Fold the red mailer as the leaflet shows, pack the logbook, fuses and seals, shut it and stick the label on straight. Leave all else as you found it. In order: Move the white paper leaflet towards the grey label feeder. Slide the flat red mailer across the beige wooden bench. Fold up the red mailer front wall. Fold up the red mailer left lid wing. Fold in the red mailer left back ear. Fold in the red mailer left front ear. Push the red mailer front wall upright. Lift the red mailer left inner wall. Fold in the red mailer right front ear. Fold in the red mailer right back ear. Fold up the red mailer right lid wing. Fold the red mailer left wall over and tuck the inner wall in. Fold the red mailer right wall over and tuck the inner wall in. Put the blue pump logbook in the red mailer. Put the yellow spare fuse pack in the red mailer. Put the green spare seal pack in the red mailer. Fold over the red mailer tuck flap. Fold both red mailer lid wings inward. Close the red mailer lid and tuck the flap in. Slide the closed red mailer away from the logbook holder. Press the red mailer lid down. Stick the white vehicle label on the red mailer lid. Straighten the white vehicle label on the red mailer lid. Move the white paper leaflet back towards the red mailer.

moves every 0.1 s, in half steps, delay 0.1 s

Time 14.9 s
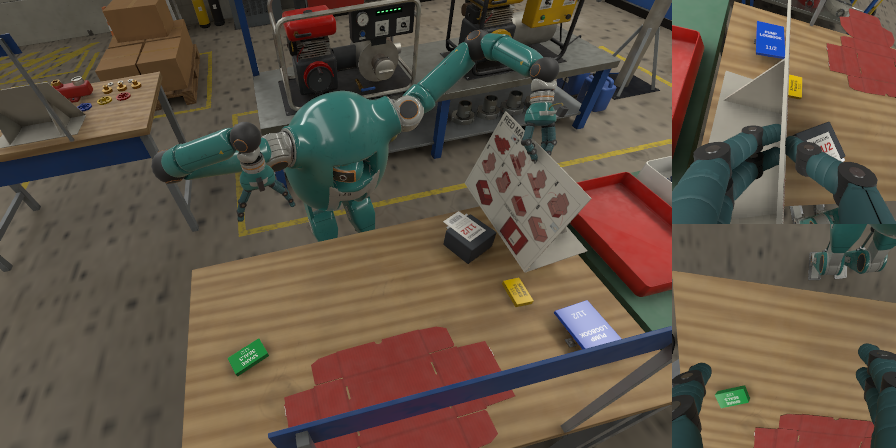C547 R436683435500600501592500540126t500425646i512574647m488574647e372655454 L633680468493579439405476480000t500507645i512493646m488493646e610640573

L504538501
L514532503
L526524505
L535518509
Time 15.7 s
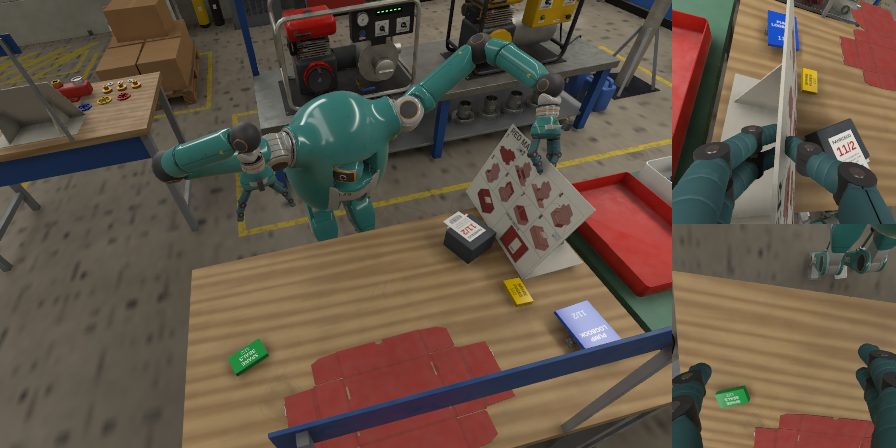C547 R436683435500600501592500540126t500425646i512574647m488574647e372655454 L643691470493578438405476480000t500507645i512492646m488494645e613642572

L528516506m500514494
L528516506
L526514505
L516508504
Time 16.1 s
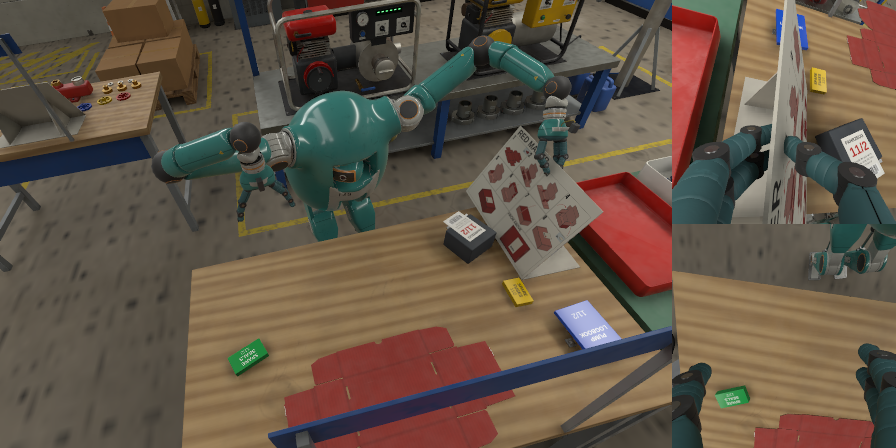C547 R436683435500600501592500540126t500425646i512574647m488574647e372655454 L649694471493578438405476480000t500507644i512491646m488494646e614644571

hold
hold
hold
L502500501500500500500
hold
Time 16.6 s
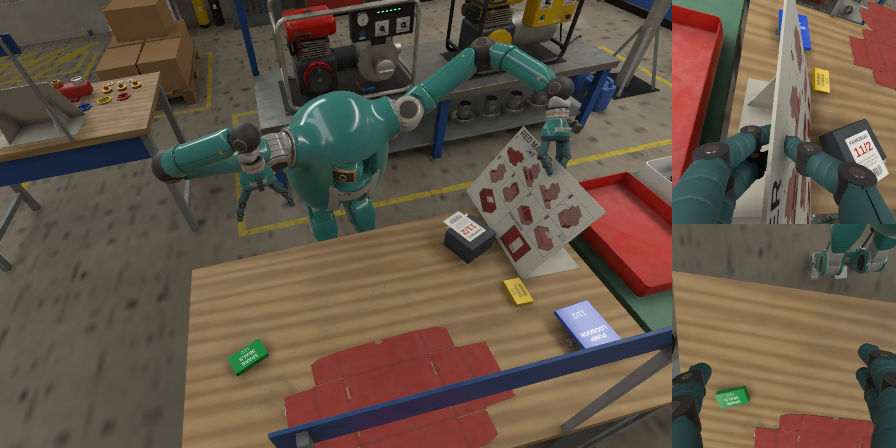C547 R436684435500600501592500540126t500425646i512574647m488574647e372655454 L651694471493578438405475480000t500507644i512491646m488494646e615644570

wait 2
Lt500484491i500516493m500512494
Lt500492496i500507497m500506497
Lt500501500i500499500m500499500
Lt500502500i500498500m500498500
Lt500503500i500497500m500497500
